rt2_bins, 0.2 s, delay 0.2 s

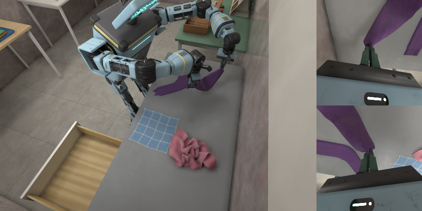R 503 57 967, 1 0 -100, 72 -69 1, 4. L 587 323 964, 0 1 -100, -98 -21 0, 4. Base. Camera 800 -641 1792, -37 43 -82, 80 61 -4

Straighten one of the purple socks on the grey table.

0 127 128 131 128 128 128 247 127 127 131 128 128 129 245 128 128 128
